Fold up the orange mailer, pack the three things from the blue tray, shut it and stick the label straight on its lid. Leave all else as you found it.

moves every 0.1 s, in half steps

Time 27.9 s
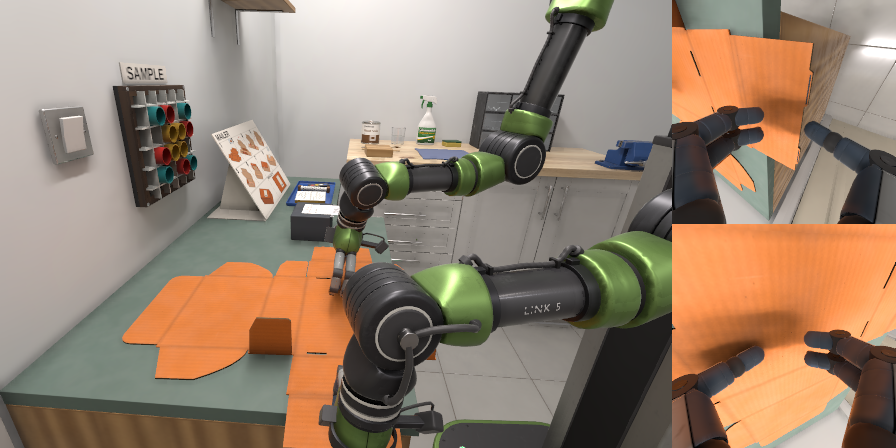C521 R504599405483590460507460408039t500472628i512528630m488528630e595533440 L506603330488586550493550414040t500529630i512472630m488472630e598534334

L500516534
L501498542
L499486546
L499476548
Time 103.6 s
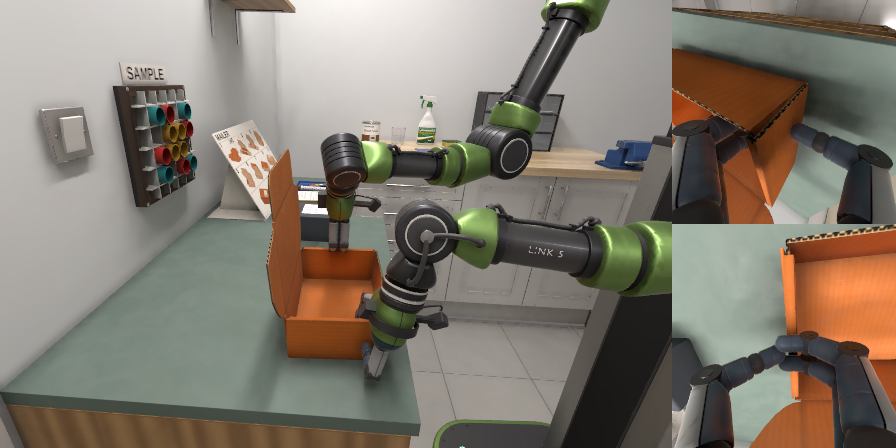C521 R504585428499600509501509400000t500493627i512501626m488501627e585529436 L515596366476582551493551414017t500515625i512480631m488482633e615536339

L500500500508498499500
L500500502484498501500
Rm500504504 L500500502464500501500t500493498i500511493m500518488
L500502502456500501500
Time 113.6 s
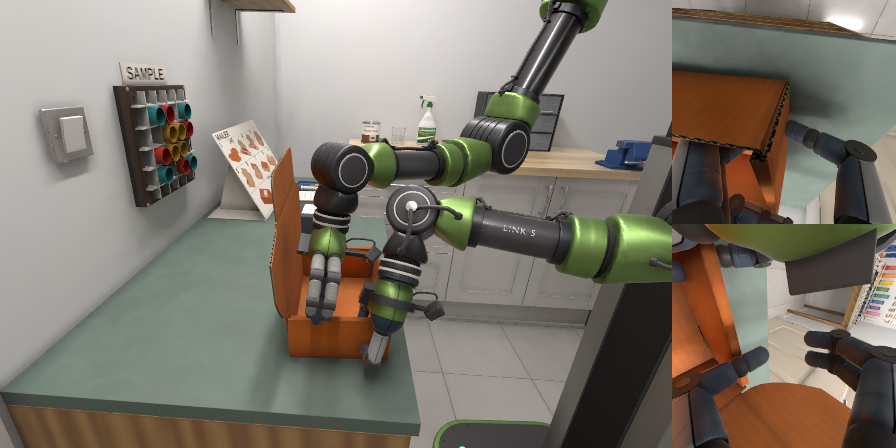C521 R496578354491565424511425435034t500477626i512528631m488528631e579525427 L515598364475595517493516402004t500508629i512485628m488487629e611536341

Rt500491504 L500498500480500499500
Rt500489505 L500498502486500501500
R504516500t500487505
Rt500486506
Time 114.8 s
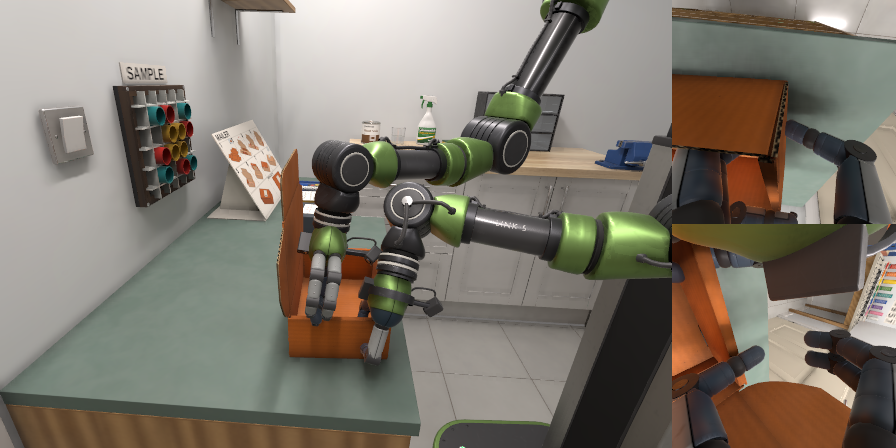C521 R496578354490566425511426433039t500472629i512528631m488528631e578525426 L515598364475596509493508401004t500507629i512486628m488487630e609536343

hold
Rt500483504
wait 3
Lt500492496i500508494m500508496
Lt500494498i500507495m500507497
Lt500495499i500506496m500506498
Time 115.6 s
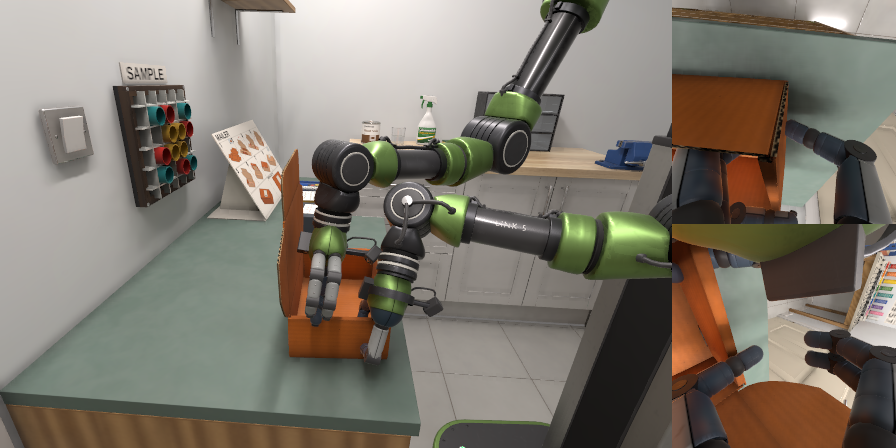C521 R496577354490566425511426433040t500471630i512528631m488528631e578525426 L515598364475596509493508401005t500508630i512486628m488487631e609536343

Lm500505497
Lt500495498i500505496m500505497
Li500505497m500504497
Li500504497
Lt500496498
Li500504498m500504498
Lt500497498i500503498m500503498
R502524502t500485504 Lt500499499i500501499m500501499
L500500500502500500500t500501500i500499500m500499500
L500500500510500499500t500502500i500498500m500498500
L500500500520500499500t500503500i500497500m500497500
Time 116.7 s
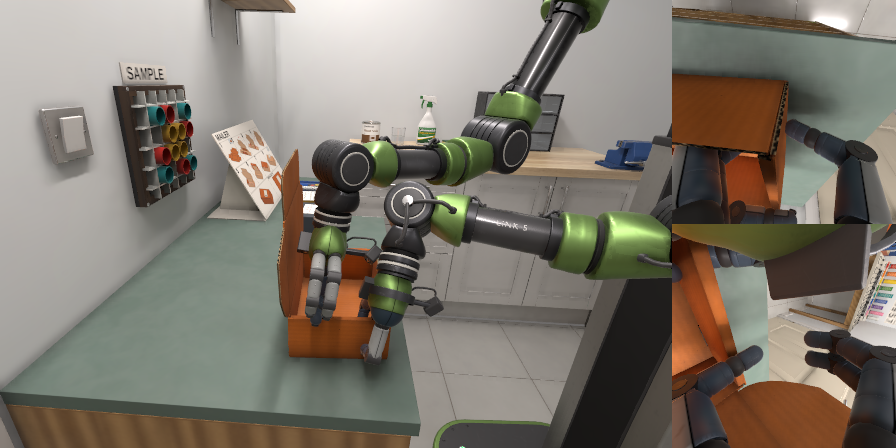C521 R496577354490566425511426433040t500471630i512528631m488528631e578524426 L515598364475596510493508401008t500509630i512484629m488485631e609536342

L500502500526500500500t500504500i500496500m500496500
L500500498528500500500t500514499i500489501m500493500
L498500500522500500500t500511499i500488501m500496499
Rt500486504 Li500488502m500498500
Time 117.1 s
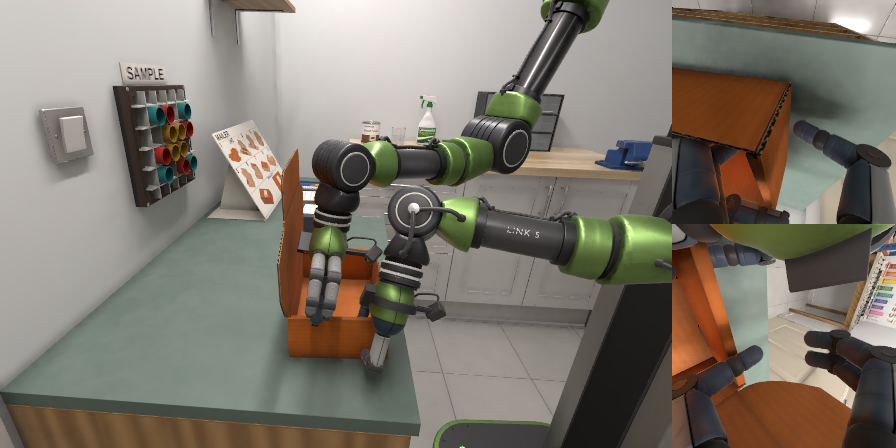C521 R496577354490566426511426433040t500470630i512528631m488528631e578524426 L515598365475594524493523403026t500520630i512475629m488479631e611536341

Rt500486504 L498500500i500491502
Rt500486504 Li500498501
Rt500486504 Li500503500
Rt500486504
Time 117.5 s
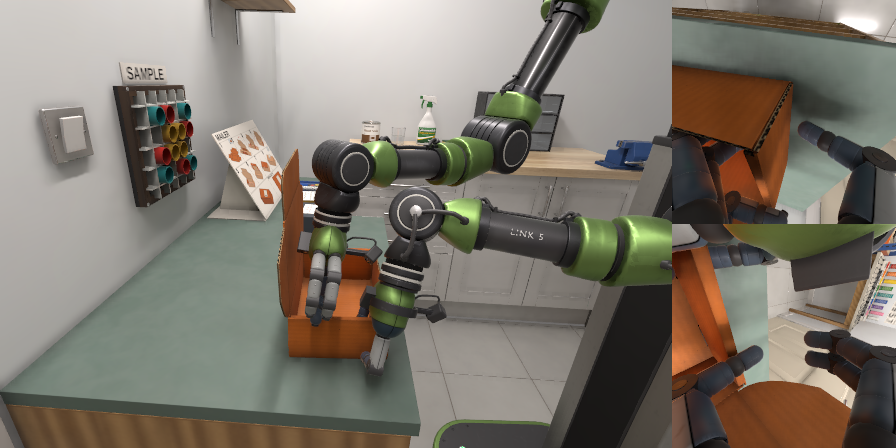C521 R496577354490566426511426433040t500471630i512528631m488528631e578524426 L515598365475593526493525403032t500522629i512468631m488479631e612536341

Rt500486503
hold
L498504500
L496504498
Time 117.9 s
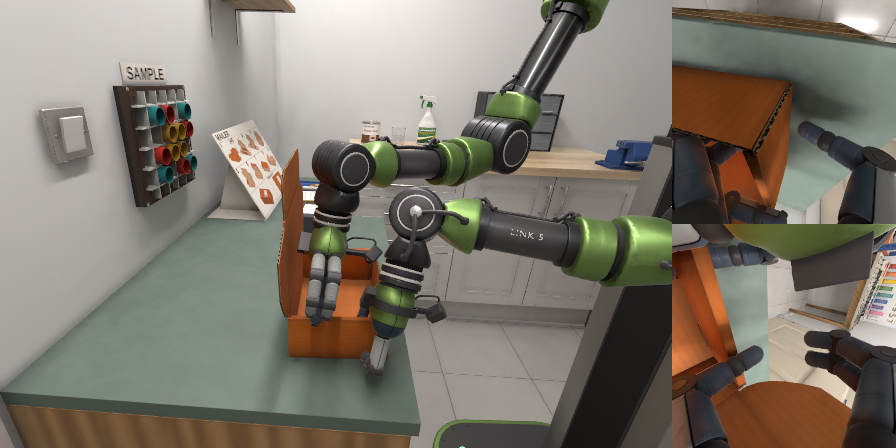C521 R496578354490566425511426433040t500471629i512528631m488528631e578524426 L515598365475593526493525403030t500522629i512471631m488479631e612536341

L496504498
hold
L498502500i500502500
Li500504500
Li500506500
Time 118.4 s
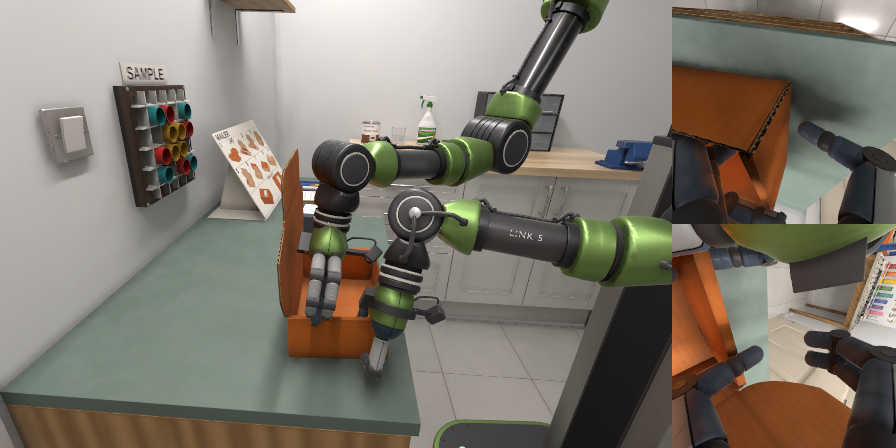C521 R496578354490566425511426433040t500471629i512528631m488528631e578524426 L515598364475593526493525403030t500522629i512472631m488479631e611536341

Li500506500
R504514502
R504492502t500485504
R504466502
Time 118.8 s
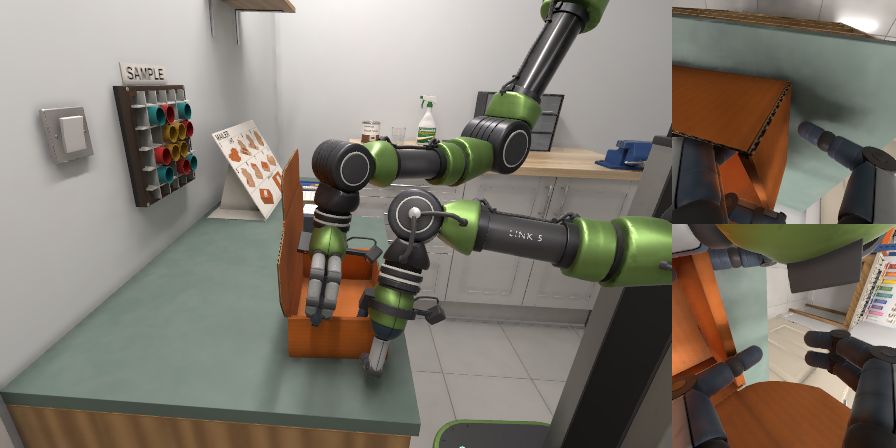C521 R496577354490566425511426434042t500469630i512528631m488528631e578525426 L515598364475593526493525403027t500522629i512479631m488479631e612536341

R502438502t500488503
R504428502t500494502
R504442502t500507499
Rt500512497
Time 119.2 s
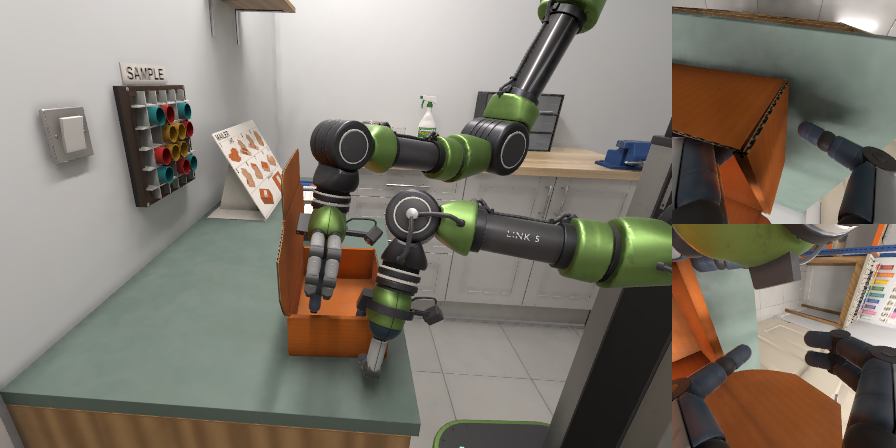C521 R496568354491564424510425435052t500459633i512528631m488528631e579525427 L514598364475593526493525404026t500522629i512479631m488479631e612536341

Rt500512497
Rt500507498
Rt500503499
Rt500501499
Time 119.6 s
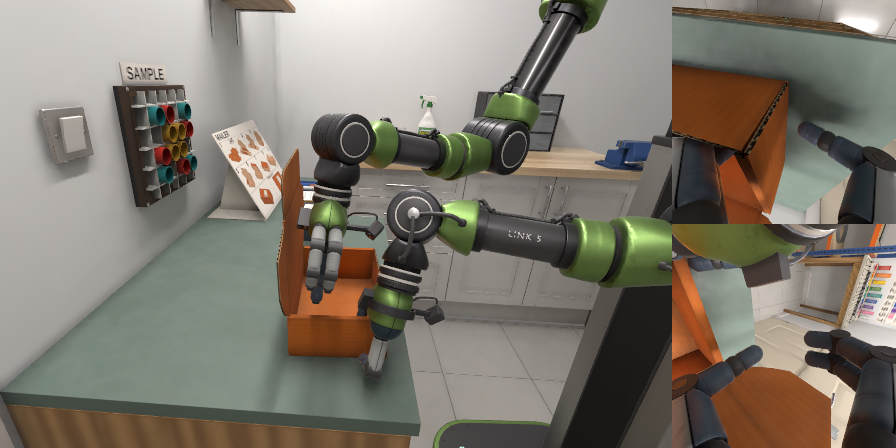C521 R496567354491564423511424436041t500470630i512528631m488528631e579525427 L515598364475593526493525403026t500522629i512479631m488479631e612536341

R507486514502500500500
R517462541506500500500
R525450574512500501500 L502498502
R528460604520502501500 L502494506
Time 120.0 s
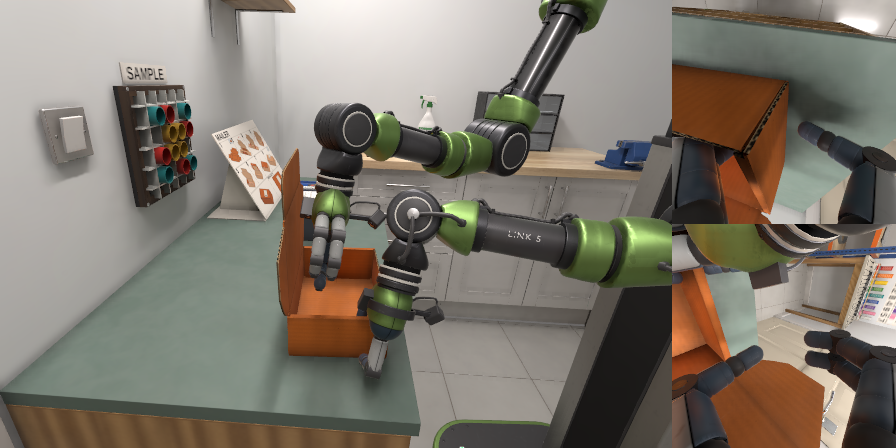C521 R497564357491565425510425434040t500471630i512528631m488528631e581526429 L514598364475593526493525404026t500522629i512479631m488479631e612536341

R527480624526504500500 L503472510
R524494635530504500500 L501432508
R524502639532504500500 L502396502
R524504639532504498500 L505374492
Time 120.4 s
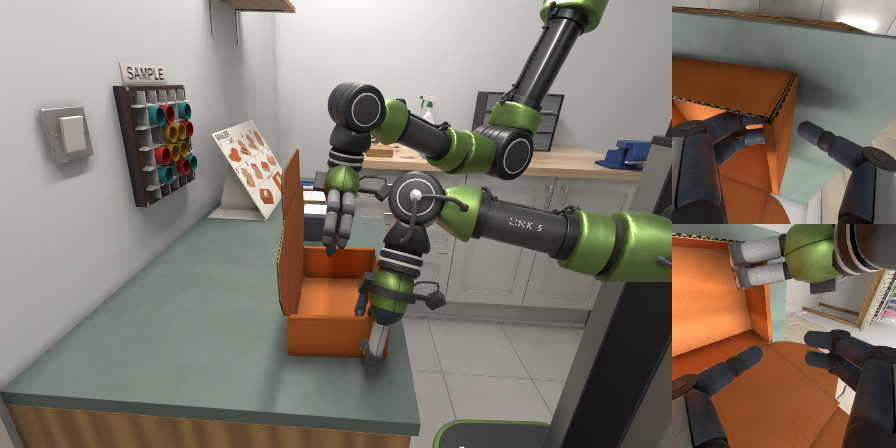C521 R501561379489576436510436423040t500471630i512528631m488528631e586530435 L514590365475593526493525403026t500522629i512479631m488479631e612536341

R524504641532506498500 L514380469
R524504639532506500500 L527410434500498498500
R522506639532504500500 L541440403500498496500
R518506639532504500500 L548462382500498494500
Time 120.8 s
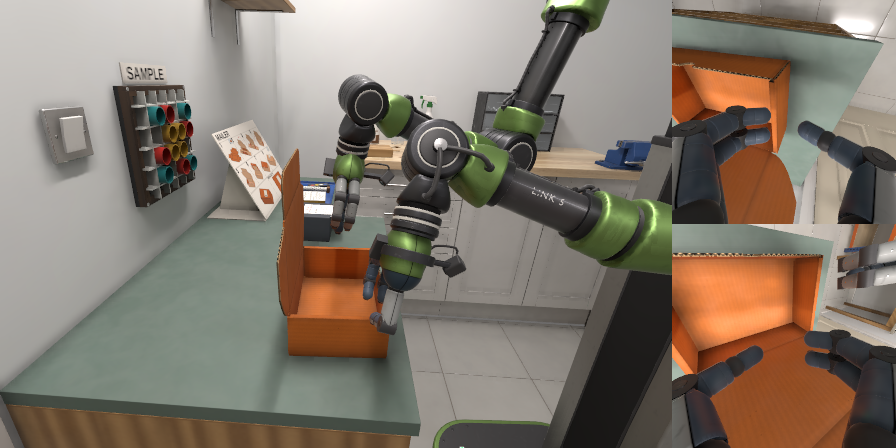C521 R504562401487585450507450414040t500471630i512528631m488528631e591532440 L518574357476593526494525403026t500522629i512479631m488479631e614536339

R514506641530504498500 L553472374500498494500
R506506640528502498500 L553476370500498496500
R498508640524500498500 L553478370500496496500
R490510641522500498500 L553480370500496496500
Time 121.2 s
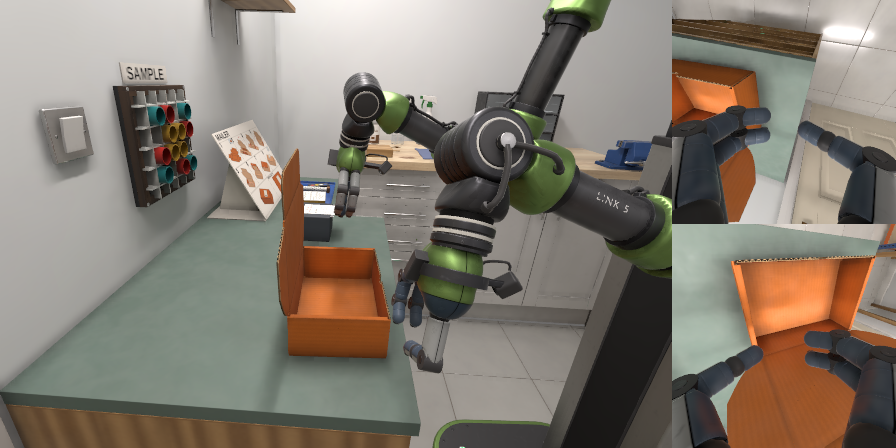C521 R505563424488592463506463407040t500471630i512528631m488528631e593533444 L526570337478594527495526404026t500522629i512479631m488479631e622536338

R484510642520500499500 L553478370498496496500
R482510642518500497500 L555480370498496494500
R480508640518498499500 L553478370
R480508640518498499500 L553478368498498496500
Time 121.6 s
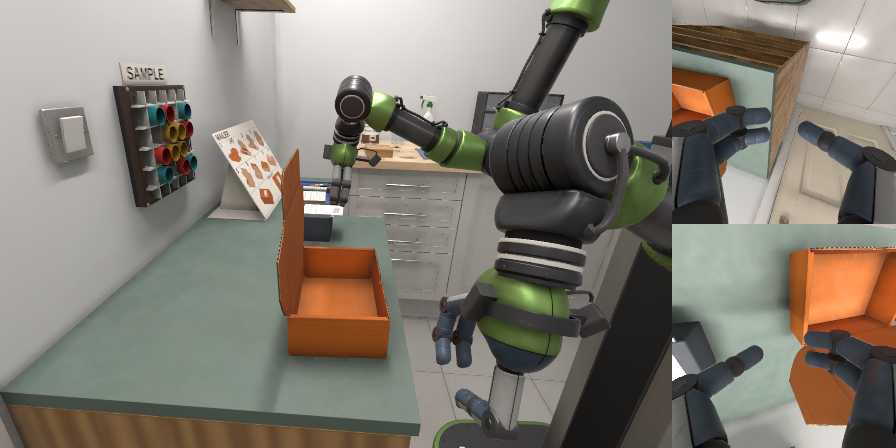C521 R502564446489595472506472404040t500471630i512528631m488528631e591533448 L534567317480594526498526404026t500522629i512479631m488479631e625536340

R480510640518498499500 L553478368498498496500
R480510640518500499500 L553478368498496494500
R480508640518500497500 L546482386
R480508638516500497500 L533488423
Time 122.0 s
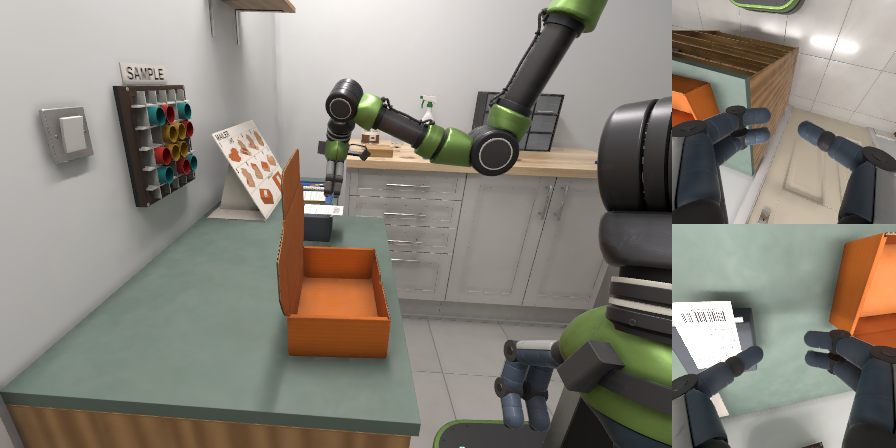C521 R498566468490598480506481402040t500471630i512528631m488528631e588531452 L542564297481595526500526404026t500522629i512479631m488479631e622536341

R480508638516498499500
R480508640516498499500
R480508640518498499500
R480508640518500499500
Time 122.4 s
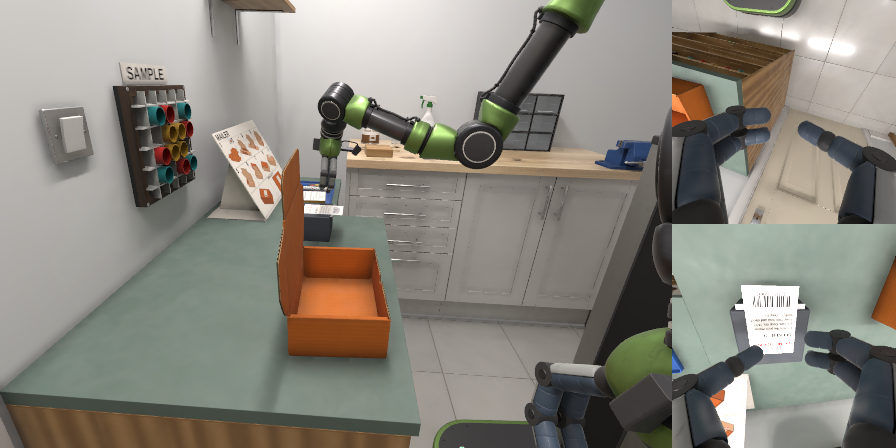C521 R494568490492599488507489401040t500471630i512528631m488528631e582529458 L544563292482595525501526403026t500522629i512479631m488479631e621536340

R480508640518500499500
R480508638518498499500
R485508619516498499500
R490504579
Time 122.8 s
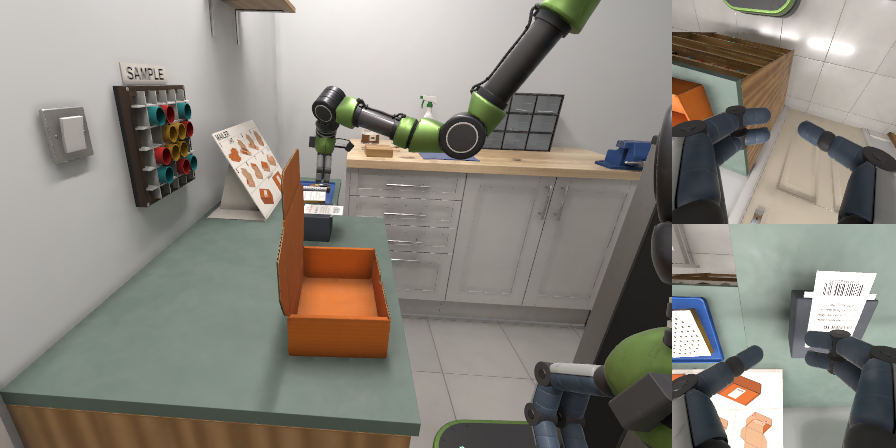C521 R491569512493600497508497400040t500471630i512528631m488528631e576525465 L544563292482595525501525403026t500522629i512479631m488479631e621536340

hold
hold
hold
R502498500
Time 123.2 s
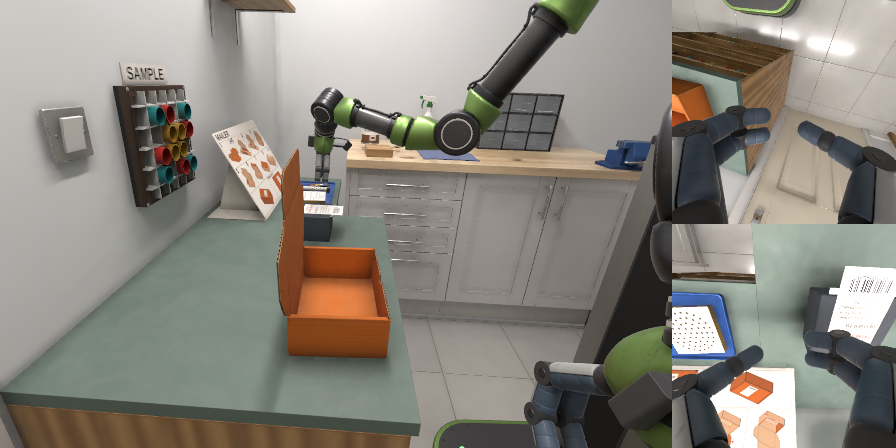C521 R490570517493600499508500400040t500471630i512528631m488528631e575524467 L544563292482595525501525403026t500522629i512479631m488479631e621536340

hold
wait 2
L504498500
L504496500
hold
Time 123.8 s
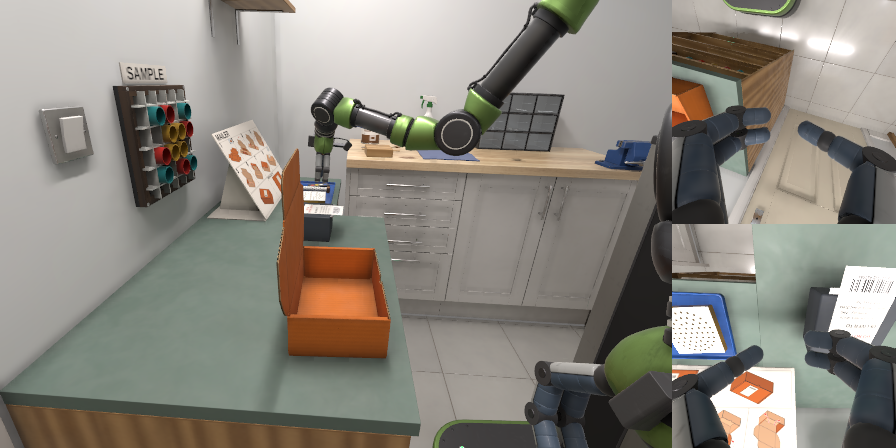C521 R490570517493600500508500400040t500471630i512528631m488528631e575524467 L544563292482595525501525403026t500522629i512479631m488479631e621536340

hold
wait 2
Lt500505506i500495505m500495505
Lt500521515i500480514m500480514
Lt500539517i500461517m500461516
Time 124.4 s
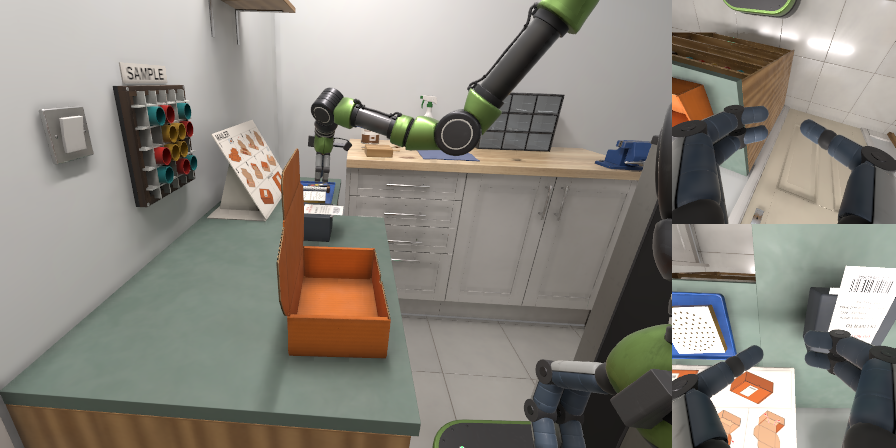C521 R490570517493600499508500400040t500471630i512528631m488528631e575524467 L545563292482595525501525403039t500529636i512473637m488473637e621536340

Lt500545510i500456511m500456510
Li500470503m500470503
Li500486498
Lt500506498i500493498m500492498
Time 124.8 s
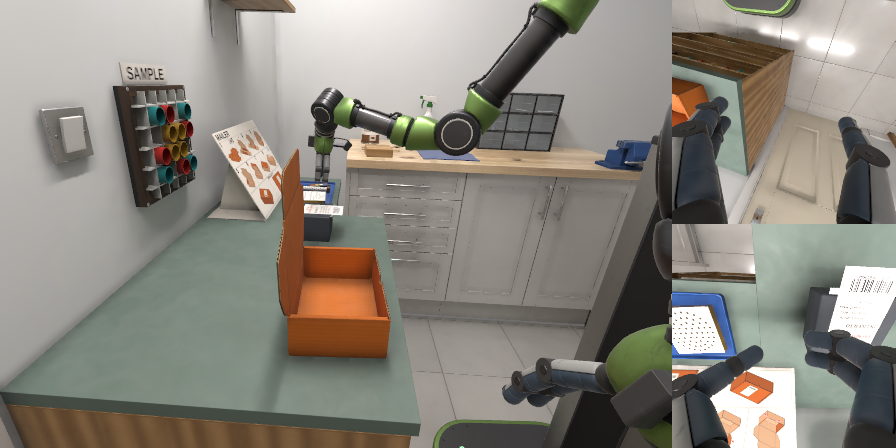C521 R490570517493600499508500400040t500471630i512528631m488528631e575524467 L545563292482595525501525403125t500573646i512431648m488431648e621536340

Lt500502499m500495499
hold
Rt500495505i500505504m500504504
Rt500481514i500518513m500518513
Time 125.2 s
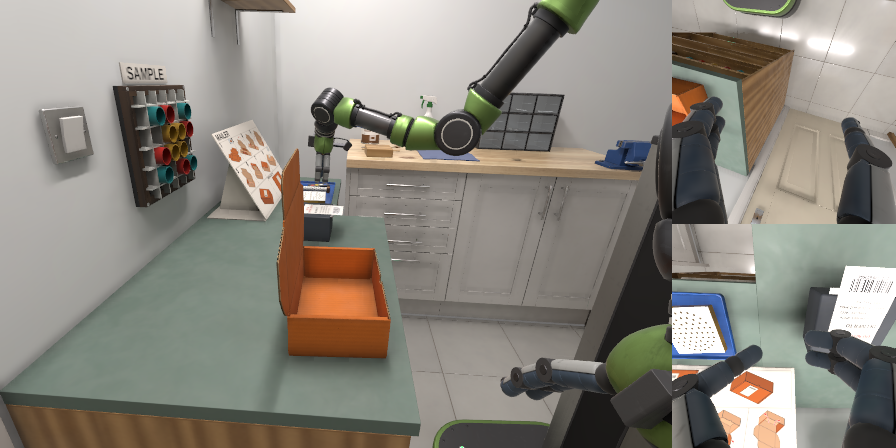C521 R490570517493600499508500400046t500468632i512530633m488531633e575524467 L545563292482595525501525403126t500575645i512426646m488426647e621536340

Rt500466516i500534516m500534516
Rt500462510i500538511m500538511
Rt500474503i500524504m500524504
Ri500510500m500510500
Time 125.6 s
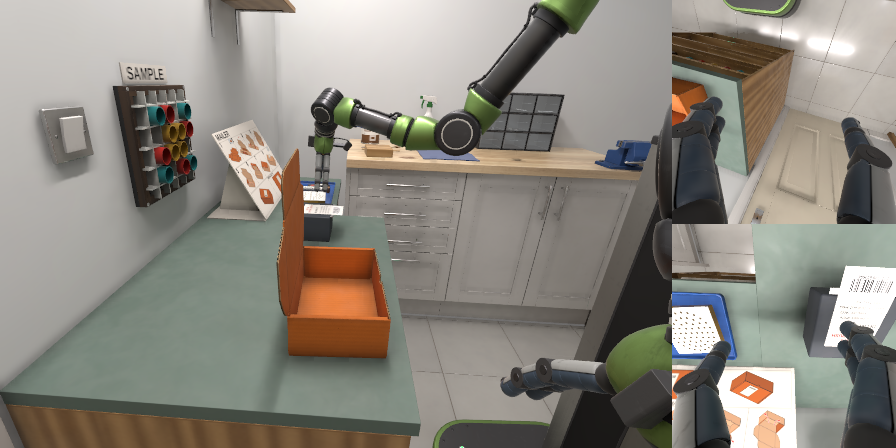C521 R490570517493600499508500400124t500428646i512569647m488570647e575524467 L545563292482595525501525403126t500575645i512426646m488426647e621536340

Rt500495499i500506499m500505499
Rm500504499
hold
Rt500499500 B504494499
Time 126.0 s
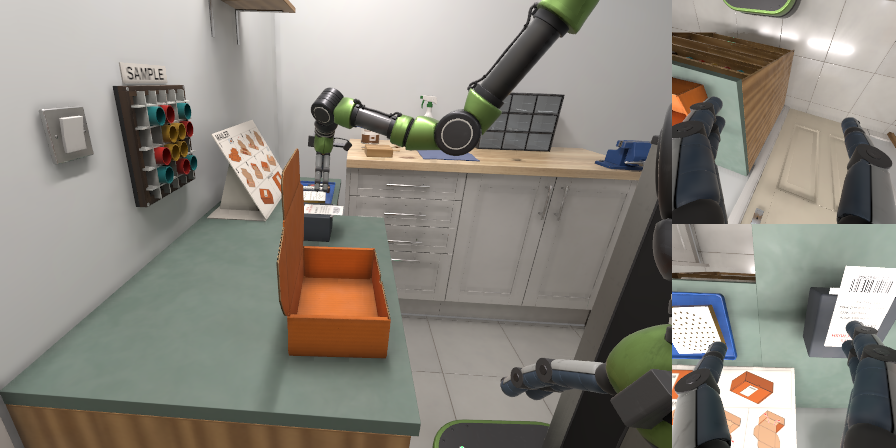C521 R490570517493600499508500400126t500425645i512574646m488573647e575524467 L545563292482595525501525403126t500575645i512426646m488426647e621536340

B510483496
B517470494
B523460492
B528453491
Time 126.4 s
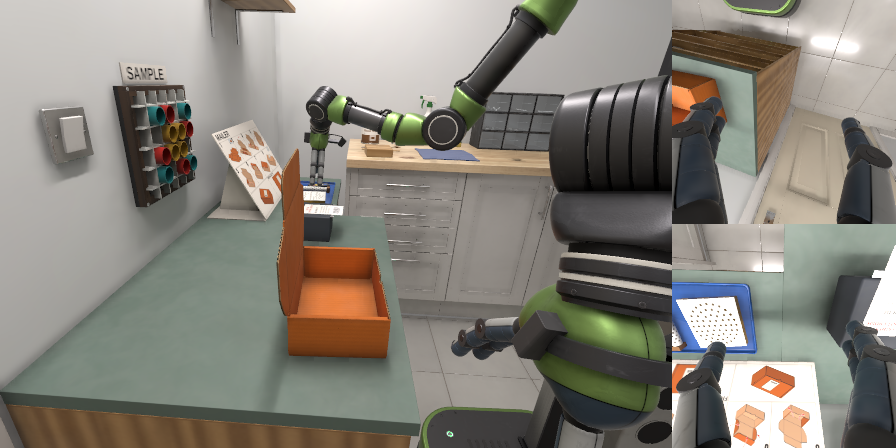C521 R484569533493600500506500400126t500425645i512574646m488574647e569524480 L535563307482595526499526403126t500575645i512426646m488426647e613536352

B530449490
B529450490
B526455490
B522463492
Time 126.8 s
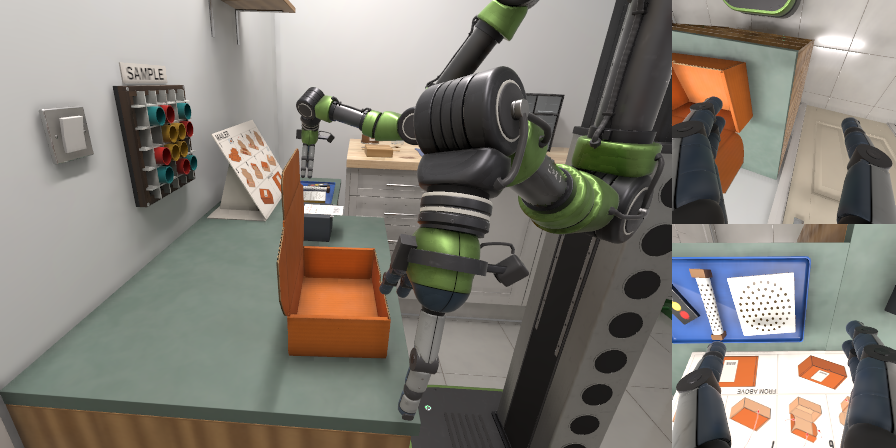C521 R477571558493600499503500400126t500425645i512574646m488574647e560524503 L521562330484595525496525403126t500575645i512426646m488426647e600536374

B515474494
B508486497
L503502492
hold
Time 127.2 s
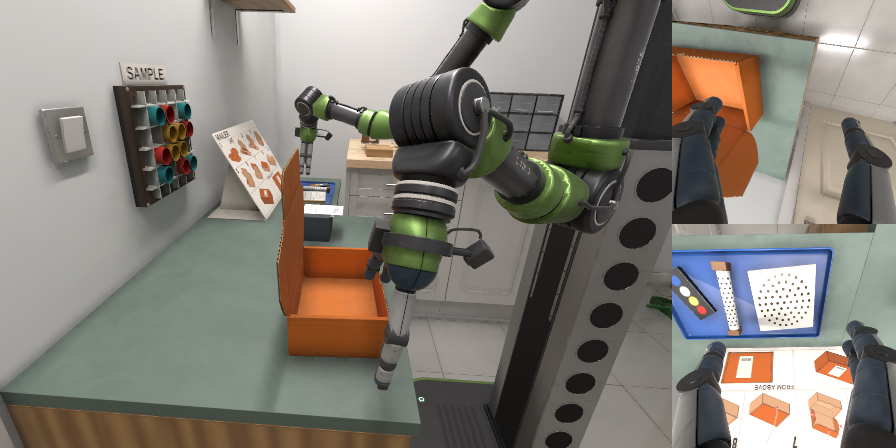C521 R475570566493600500502500400126t500425645i512574646m488574647e557524511 L516563338484595526495525403126t500575645i512426646m488426647e595536382

hold
hold
hold
hold
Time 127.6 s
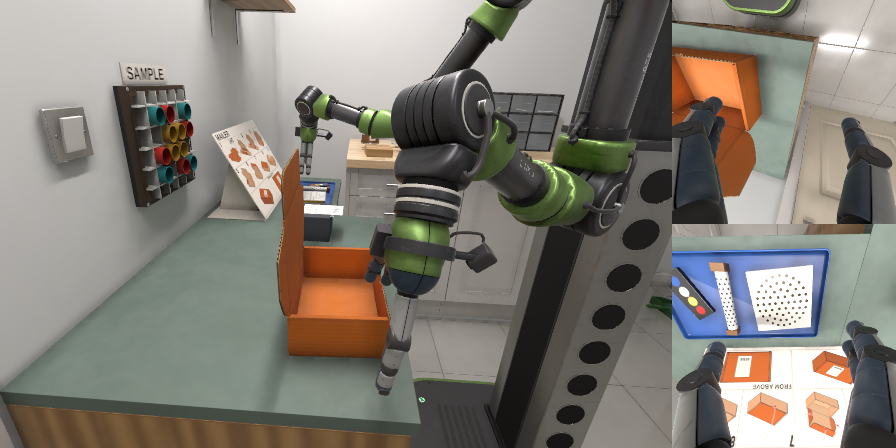C521 R475570566493600500502500400126t500425645i512574646m488574647e556524511 L516563337484595526495525403126t500575645i512426646m488426647e595536382

hold
hold
hold
hold
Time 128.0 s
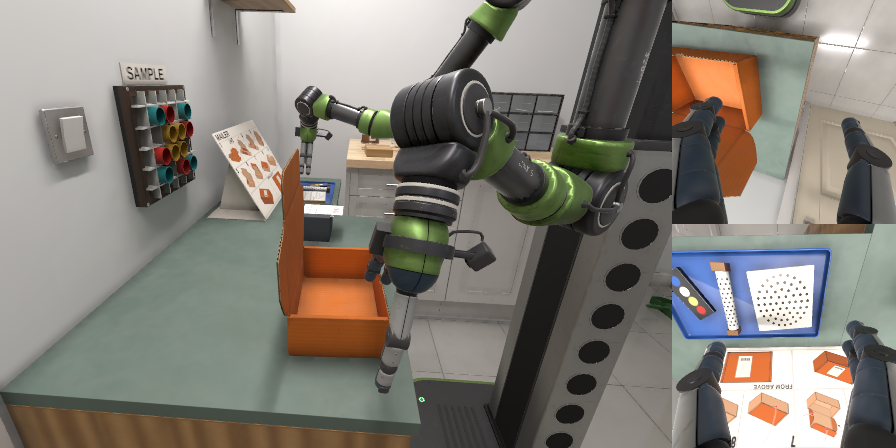C521 R475570566493600500502500400126t500425645i512574646m488574647e556524511 L516563338484595526495525403126t500575645i512426646m488426647e595536382

hold
hold
R512540501t500503500i500498500m500499500
R522580502t500506503i500495502m500495502
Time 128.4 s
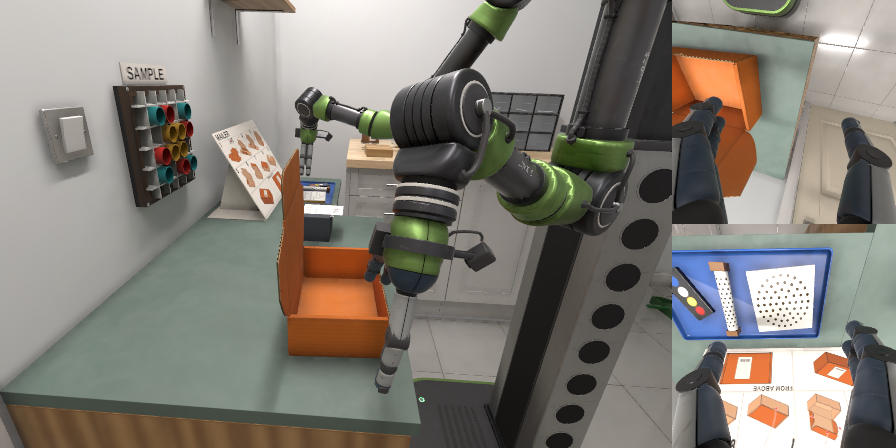C521 R475572566493600500502500400126t500426645i512573647m488573647e557524511 L516563338484595526495525403126t500575645i512426646m488426647e595536382

R530614504t500502500i500497500m500498500
R528622504t500506502i500496502m500495502
R520610503t500511502i500492502m500492502
R512588499t500501500i500499500m500499500
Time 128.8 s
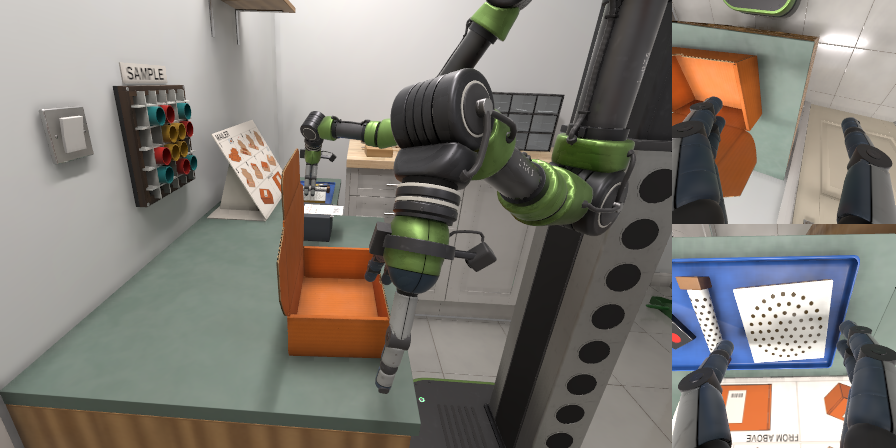C521 R479591567493600500502500400115t500435648i512567649m488566649e560526510 L516563338484595526495525403126t500575645i512426646m488426647e595536382

R506564500t500503501i500496501m500497501
R504546498t500492498i500505498m500505498
R504528498t500494498
hold
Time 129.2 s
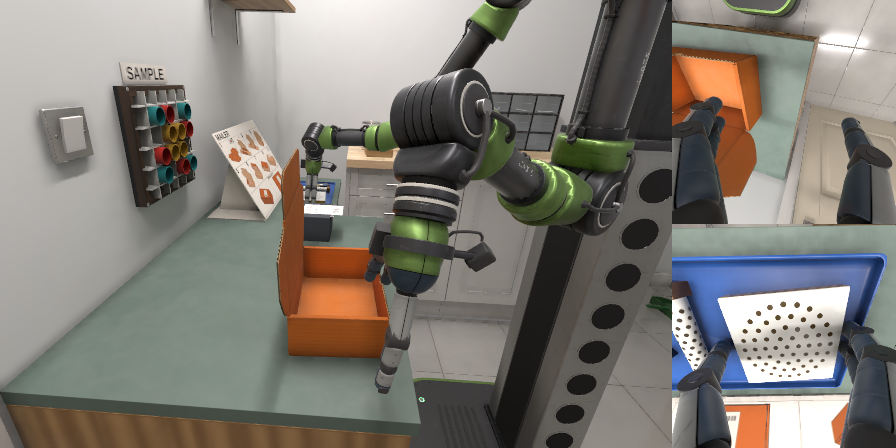C521 R479598567493600500502500400124t500429646i512570647m488570647e559525511 L516563338484595526495525403126t500575645i512426646m488426647e595536382

hold
Rt500499499i500501499m500502499
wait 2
R502502498t500504500i500496500m500497499
Rt500505500i500494500m500496499
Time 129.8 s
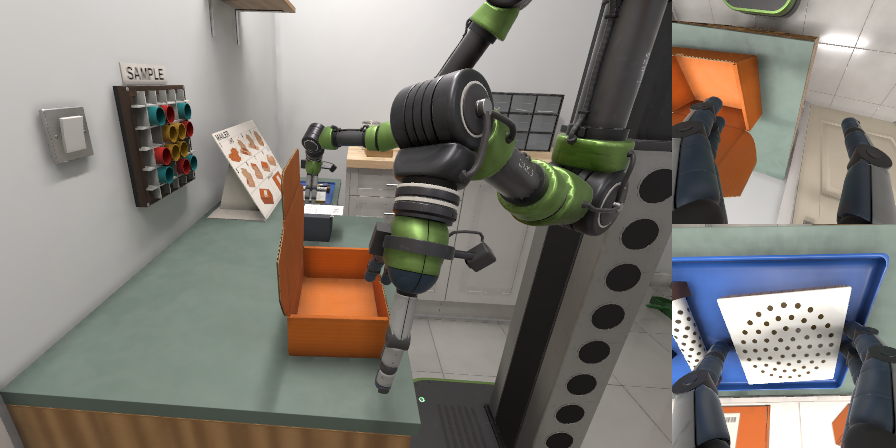C521 R479598567493600499502500400125t500428645i512571646m488569647e559525511 L516563338484595526495525403126t500575645i512426646m488426647e595536382

Rt500506500i500493501m500495500
Rt500506500i500492501m500494500
Rt500506500i500491501m500494500
Rt500506500m500494500
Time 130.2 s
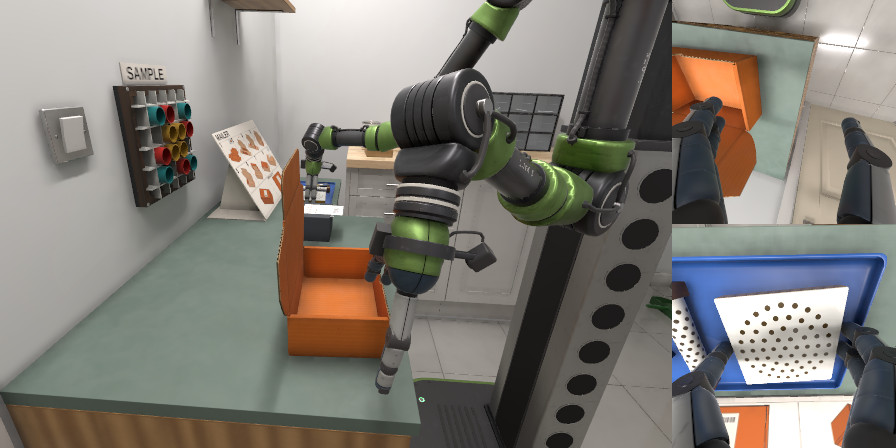C521 R479598566493600499502500400113t500435645i512567645m488563646e559525511 L516563337484595526495525403126t500575645i512426646m488426647e595536382

Rt500506500i500491501m500494500
Rt500501500i500491501m500499500
Rt500501501i500491502
Ri500490502
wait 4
Ri500492501
Rt500504501i500494502m500496501
Rt500511502i500489502m500490502
Rt500518502i500484503m500485502
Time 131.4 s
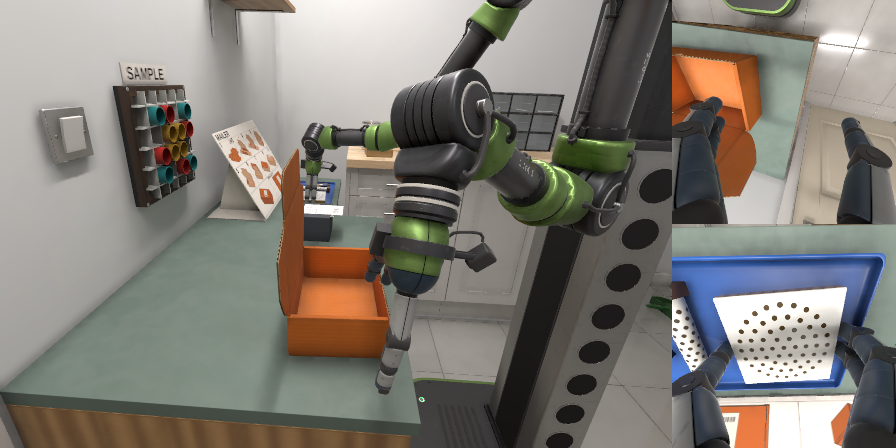C521 R479598566493600499502499400107t500438646i512562646m488561646e559525511 L516563337484595526495525403126t500575645i512426646m488426647e595536382

Rt500520502i500482503m500484502
Ri500482502
Rm500483502
Ri500482502
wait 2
R502460500
R504414500
R503376490
